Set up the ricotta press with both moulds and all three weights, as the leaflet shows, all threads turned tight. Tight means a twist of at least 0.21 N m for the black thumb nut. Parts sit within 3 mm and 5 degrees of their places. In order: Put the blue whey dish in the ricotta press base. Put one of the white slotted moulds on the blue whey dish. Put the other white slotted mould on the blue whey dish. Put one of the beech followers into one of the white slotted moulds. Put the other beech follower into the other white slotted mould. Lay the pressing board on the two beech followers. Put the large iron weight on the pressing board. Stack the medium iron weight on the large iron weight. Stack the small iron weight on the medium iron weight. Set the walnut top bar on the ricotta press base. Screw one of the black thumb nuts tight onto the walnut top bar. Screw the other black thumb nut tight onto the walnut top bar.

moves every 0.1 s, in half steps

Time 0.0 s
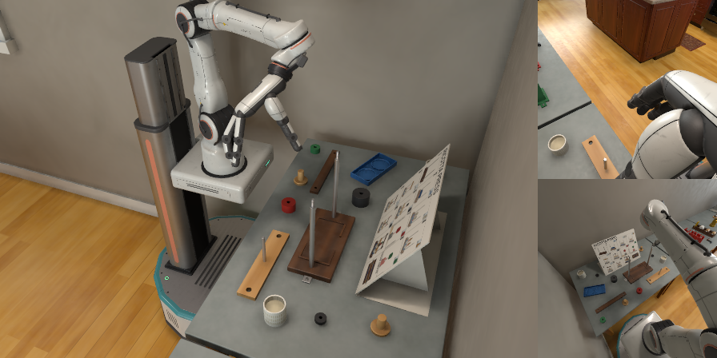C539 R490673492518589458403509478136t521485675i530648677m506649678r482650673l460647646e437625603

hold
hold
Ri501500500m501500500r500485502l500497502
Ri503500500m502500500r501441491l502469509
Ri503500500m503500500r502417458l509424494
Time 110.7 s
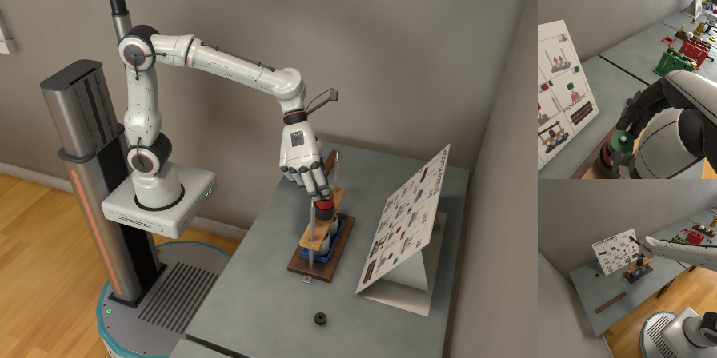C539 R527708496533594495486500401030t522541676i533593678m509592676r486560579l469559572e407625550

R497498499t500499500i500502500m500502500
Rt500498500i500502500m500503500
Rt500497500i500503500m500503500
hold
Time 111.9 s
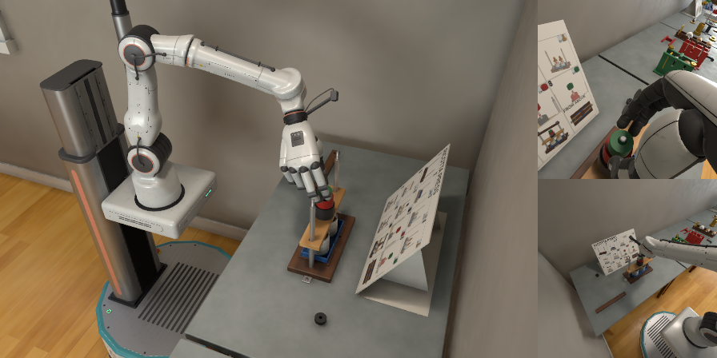C539 R527707496533594495486500401042t521535677i534598678m509598678r486557591l470555582e407625550

R496484500t500495500i500505500m500505500l500501502
R493466504500498500500t500500499i499500500m500501500r500500502
R488452524499492503500t500502500i500498500m500498500
R484450548496486506500
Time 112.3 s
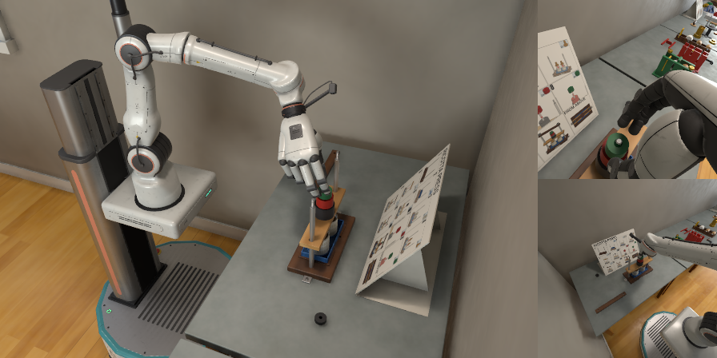C539 R526701498533594496489499401046t521533676i533600678m509600678r486557594l470555584e403625551

R487472572495478507500
R491500589496470509500
R493520598496468509500
R495528597496468509500
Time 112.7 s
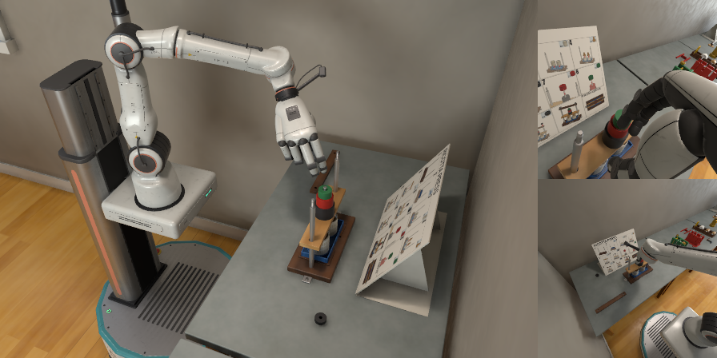C539 R523699517528596497509495401044t521534676i534599678m509599678r486557594l470555584e396624552

R498538593498466510500
R502540589500466509500
R506544584500466509500
R513546579498466510500
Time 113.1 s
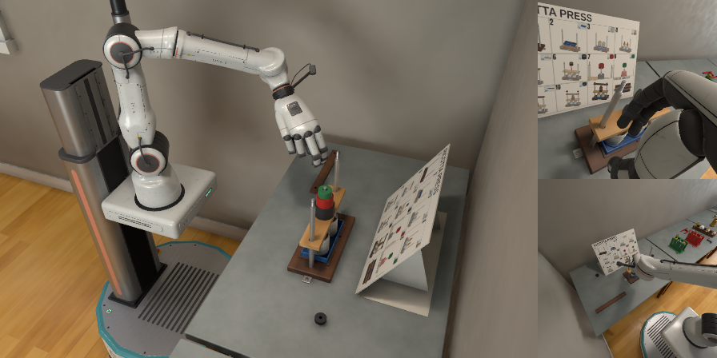C539 R523707534522598500531493405044t521534676i534599678m509599678r486557594l470555584e395624552

R517550574498464510500
R522552574500464509500
R523554572500464509500
R524552571500464509500
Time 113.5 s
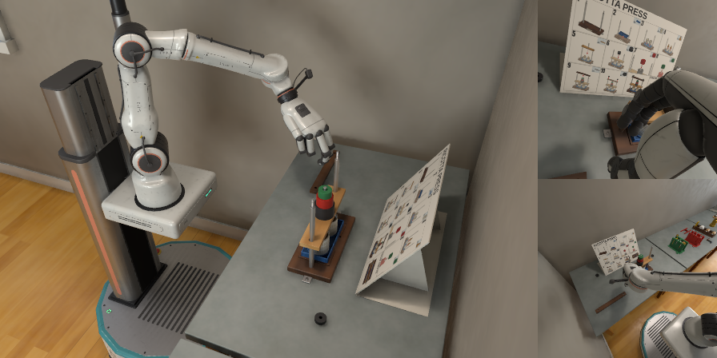C539 R528719553513599502558495418044t521534676i534599678m509599678r486557594l470555584e401624554

R526554570499466507500
R525554568501466506500
R523558569499464507500
R525558568498466505500
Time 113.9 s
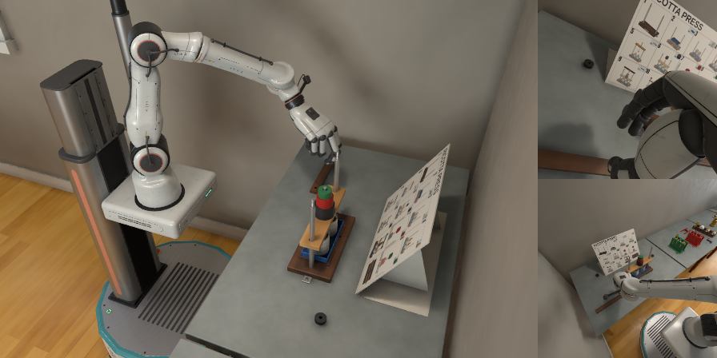C539 R533731568505600503577498436044t521534676i534599678m509599678r486557594l470555584e410626557

R526564570498466505500
R523566567498468505500
R517562552498474505500
R513558538499480503500
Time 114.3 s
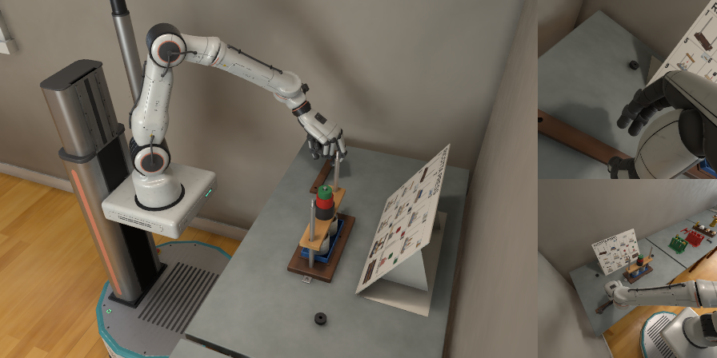C539 R537744581500600500589500454044t521534676i534599678m509599678r486557594l470555584e422629562

R505540520
R500524504
R499510498
R499504498502500499500
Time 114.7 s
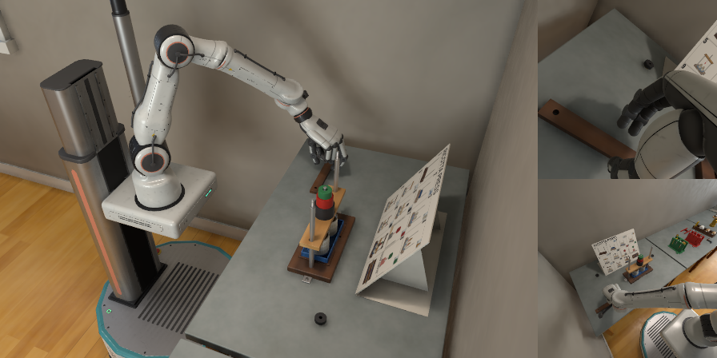C539 R539752585499600500591501460044t521534676i534599678m509599678r486557594l470555584e426631563

hold
hold
R496514497
R496530497t500502500i500497500m500498500
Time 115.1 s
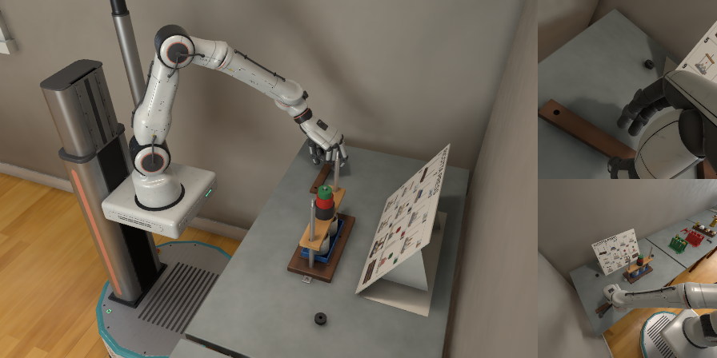C539 R539753585500600500592501460044t521534676i534599678m509599678r486557594l470555584e426631564

R499534498t500504500i500495500m500495500
R499524498t500504500
R497512499t500501500i500499500m500499500
Rt500507499i499497499m500498499r500501498l500500498
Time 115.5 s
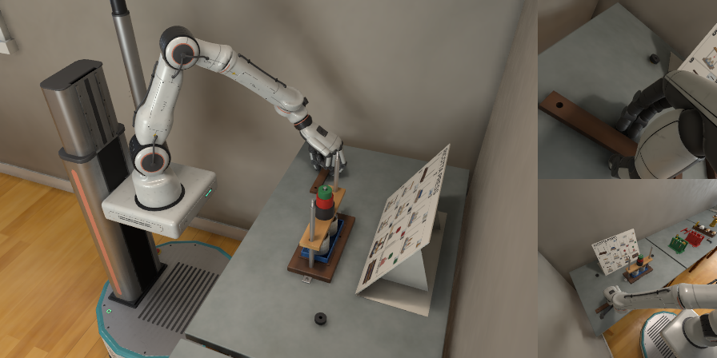C539 R539758585500600501591501460036t521537677i534595678m509595678r486557594l470555584e429632565

Rt501512498i499494499m500495499r500500496l501500496
Rt501515497i499493499m499494498r500500496l501501496
Rt501513497i500494499m499494498r500500496l501501496
Rt501512497i500494499m500494498r500500496l501501496
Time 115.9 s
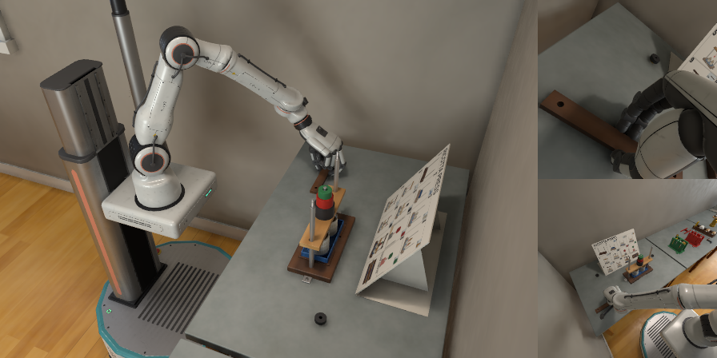C539 R539758585500600501591501460026t522544676i533591677m509591677r486557589l470556580e429632565

Rt501513496i499493498m500493498r500500496
Ri499492498r500501496l500501497
Rr500501496l500501497
Rt501513497r499501496l500501497
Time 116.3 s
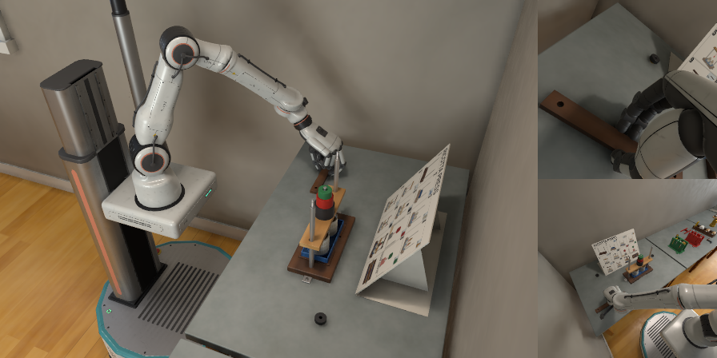C539 R539758585500600501591500460025t522544675i533590677m509591677r486557585l470557576e429632565

hold
Rr499502498l500501498
hold
hold
R497498499r500502498l500501499
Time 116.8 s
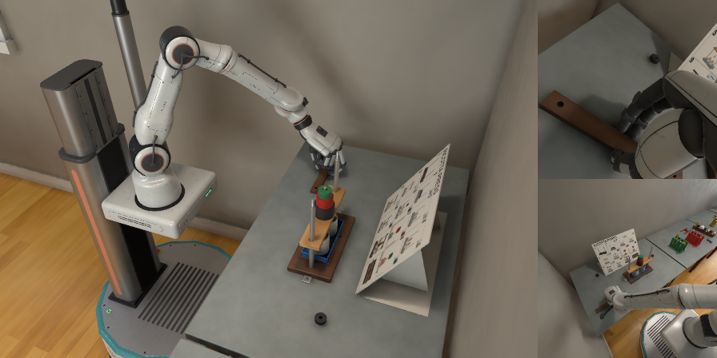C539 R539758585500600501591500460025t522544676i533590677m509591677r486559581l469559573e429632565

R497484499
R497464495
R490438480500498500500
R481422462t501515496i499492498m500493498
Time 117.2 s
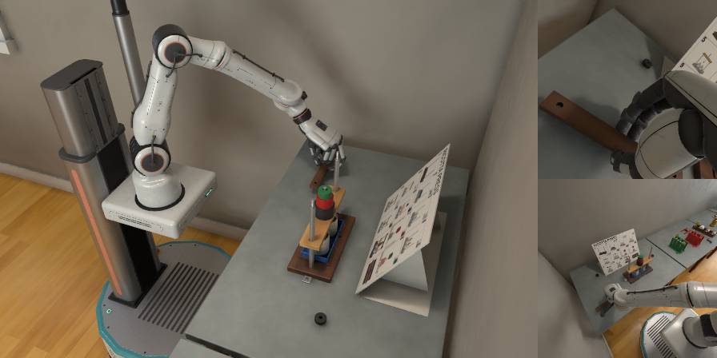C539 R537749582500600500592500460025t522544676i533590677m509590677r486561579l469560572e424630563

R474418448
R469420439
R468422431500498500500
R468426431
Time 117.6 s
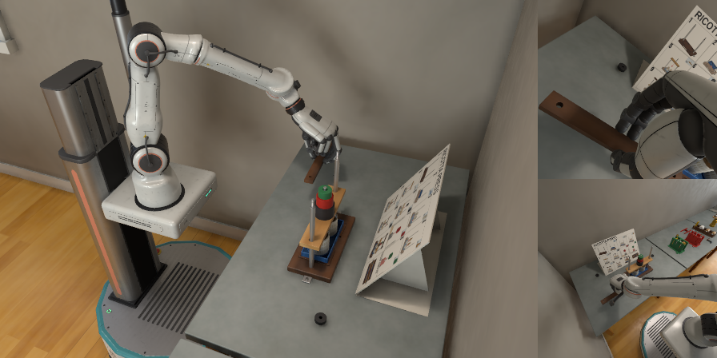C539 R531732569500600501592500461025t522544676i533590677m509590677r486561579l469560572e409625556

R467430429499500498500
R466428428
R468428427
R469428426500500500500
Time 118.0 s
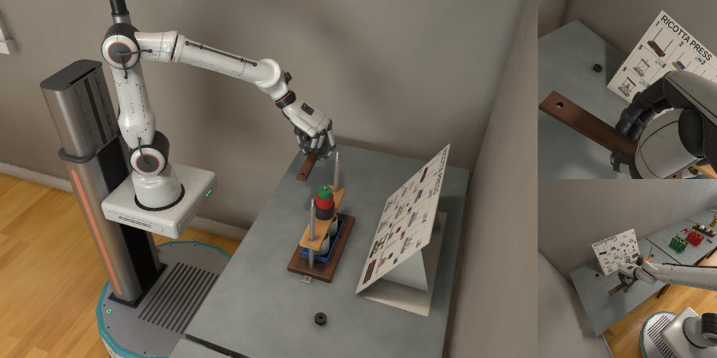C539 R524717553502600501592499461025t522544676i533590677m509590677r486561579l469560572e393624552

R472430427
R475430423
R482430420498502501500
R488434419
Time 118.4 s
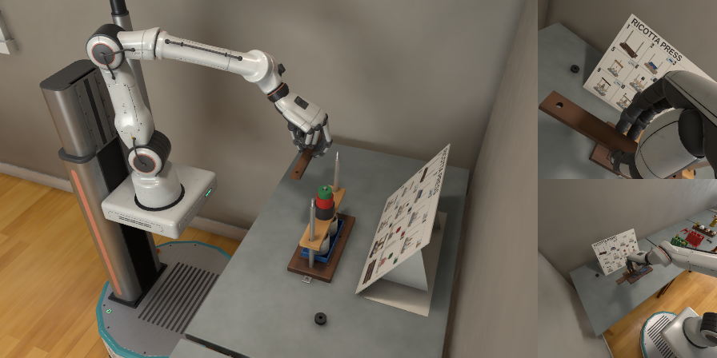C539 R520702537503600502592498461025t522544676i533590677m509590677r486561579l469560572e384625553

R497440414496500502500
R505444412
R515450410499502503500
R520454407499502503500
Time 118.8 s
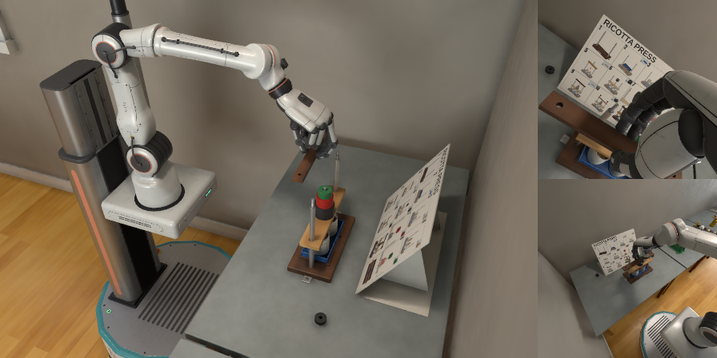C539 R521691520501600501592499461025t522544676i533590677m509590677r486561579l469560572e388624554

R524462405
R527466406498500501500
R524484419
R519500435498500501500
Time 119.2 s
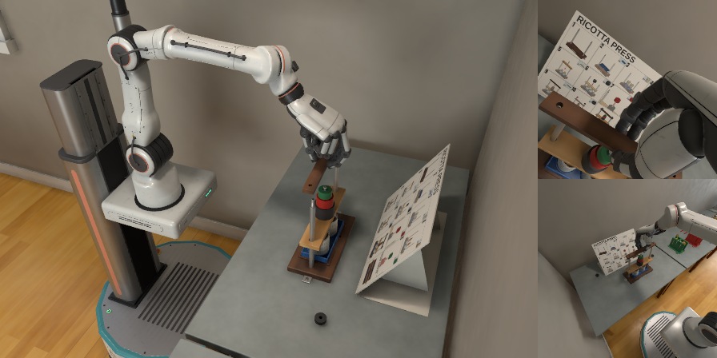C539 R527685500500600501592501461024t522544676i533590677m509590677r486561579l469560572e400624549

R511510463
R501514488
R498510501
hold
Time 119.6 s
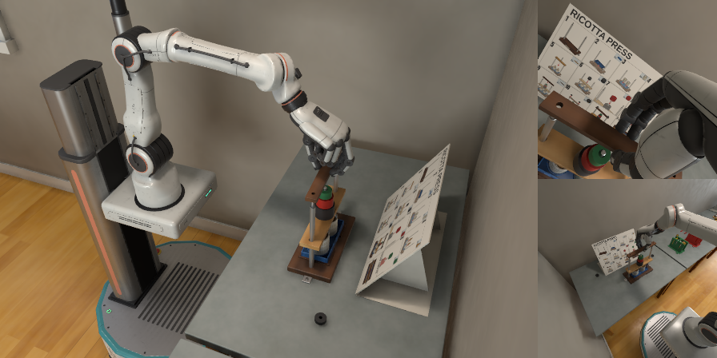C539 R529687495500600501592501461024t522544676i533590677m509590677r486561579l469560572e403625547

hold
hold
R498502501501502502500
R500506500503502505500
R500510500
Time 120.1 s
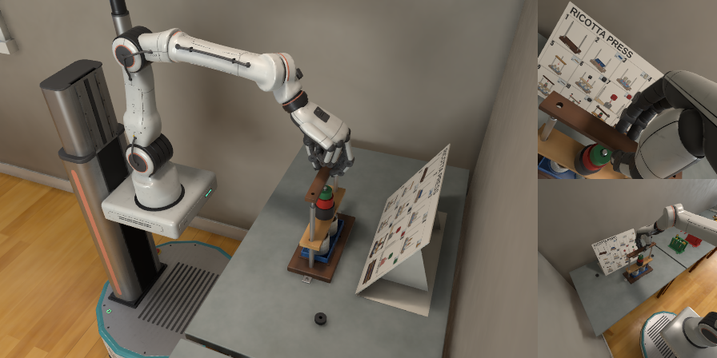C539 R529688496498600502592503460024t522544676i533590677m509590677r486561579l469560572e404625547

R499514498
R497512499
R497512499
hold
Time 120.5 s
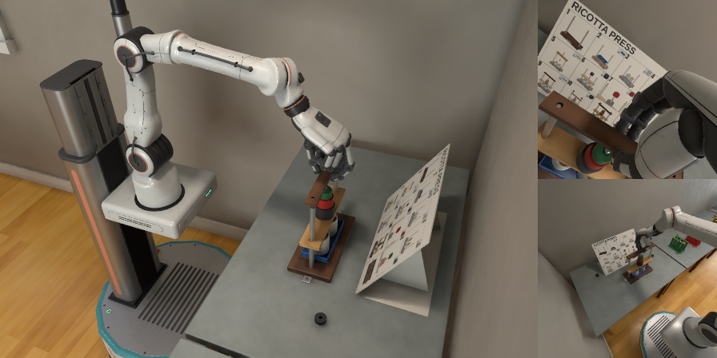C539 R529691495497600502592503461024t522544676i533590677m509590677r486561579l469560572e405625547

hold
hold
R498506501
R497516499
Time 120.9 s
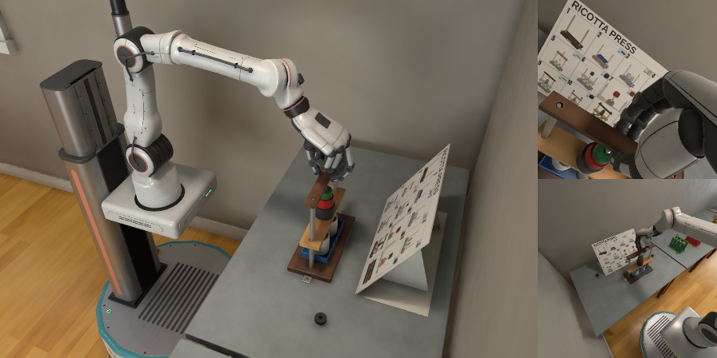C539 R529692495497600502592503460024t522544676i533590677m509590677r486561579l469560572e405625547

R497518499
R497516499t501511497i499494498m500495498
Rt500504499i500498499m500498499
Rt500499500i500501500m500501500
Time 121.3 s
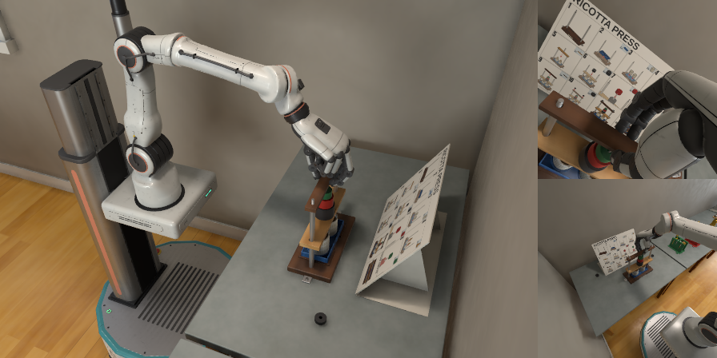C539 R529696495497600502592503460025t522543676i533590677m509590677r486561579l469560572e405625547

Rt500499500i500501500
Rt500498500i500502500m500502500
R498500501i500502500m500502500
hold
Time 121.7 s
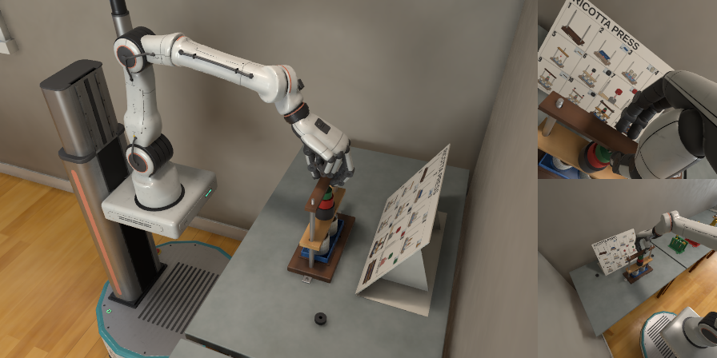C539 R529696495497600502592503460029t522541676i533592677m509592677r486561579l469560572e405625547

Rt500499500r500499502l500499502
Rt500498500i500501500m500501500r500499505l501498505
Rr500498505l502496506
Ri500501501r500498509l500499505
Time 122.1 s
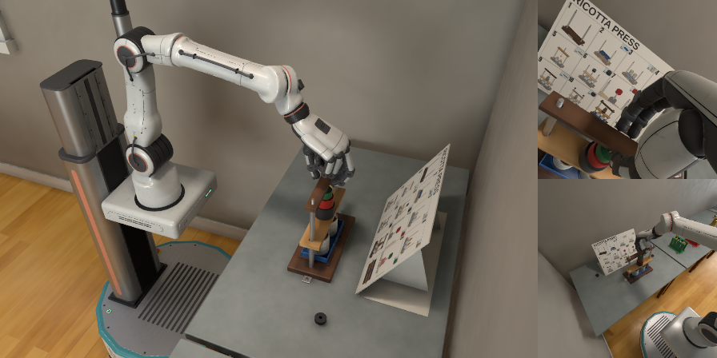C539 R529696495497600502592503460033t521539676i534594677m509594677r486559585l470556577e405625547

R497496499t500496501i500504501m500504501r500499506l500500505
R497482499t500495501i500505501m499505501r500500505l500500504
R500466496500498500500t500497501i500503500m499503501r500500503
R508454476500494500500t500497500i500503500m500502500r500500503l501500502
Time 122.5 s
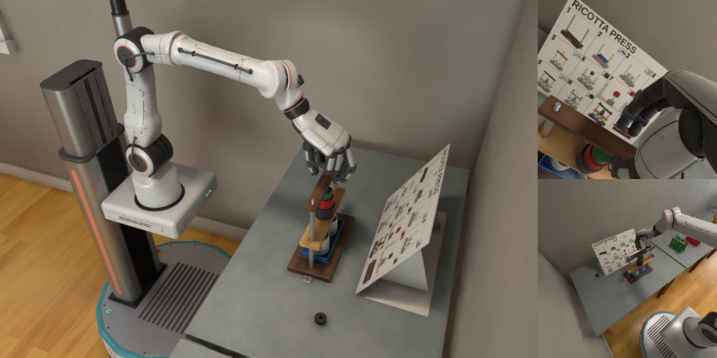C539 R529692495497600502592503461041t521535677i534598678m509598678r486558591l469556582e405625547

R515454454500490500500r500499502l501500502
R522474428498484501500r500499502
R527498410497480499500m500501500l500499501
R524522405497480499500l500499501
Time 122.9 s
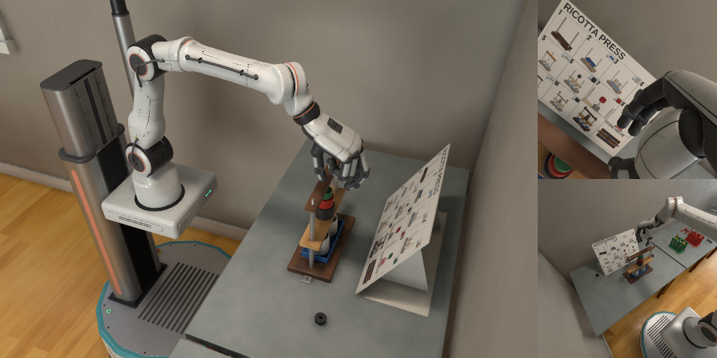C539 R535687478497600500596503474045t521533677i534600678m509599678r486557594l469556584e415628539

R519532405497478499500
R511542414499478498500
R501554417499478498500
R488562423501480497500
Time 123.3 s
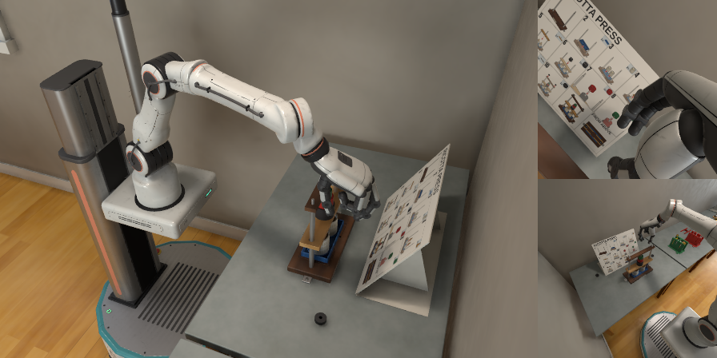C539 R537696461497600499599503489045t521534677i534600678m509600678r486557594l469555584e426634526

R480568429501480497500
R476572438501480497500
R473576442502480499500
R470578446500480500500
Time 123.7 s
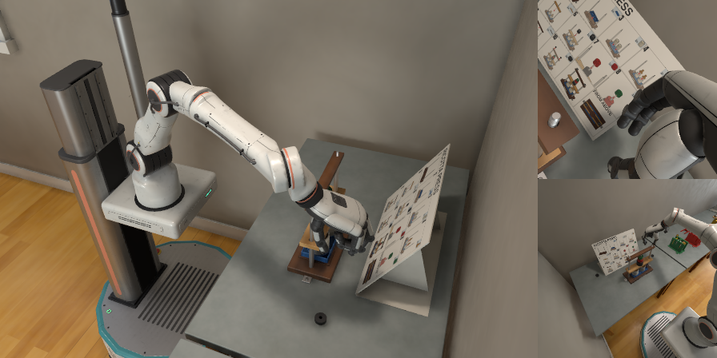C539 R533712447498600500600502505045t521534677i534600678m509600678r486557594l469555584e430641514

R469578448500480500500
R469582448501480497500
R471584452501482497500
R471584456501484497500
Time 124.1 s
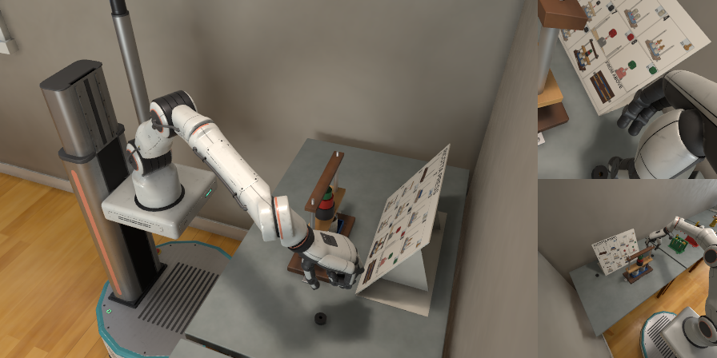C539 R526732434499600500598501522045t521534677i534600678m509600678r486557594l469555584e432649503

R472580462501486497500
R478572469499488498500
R486560480500492500500
R492542493500496500500
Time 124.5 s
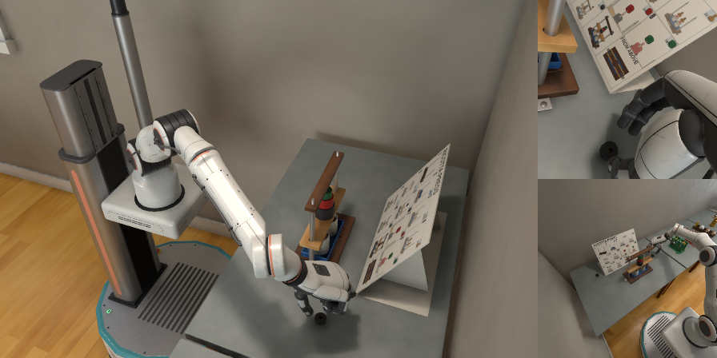C539 R522748428500600501596500529045t521534677i534600678m509600678r486557594l469555584e434658494

R496524500
hold
hold
hold
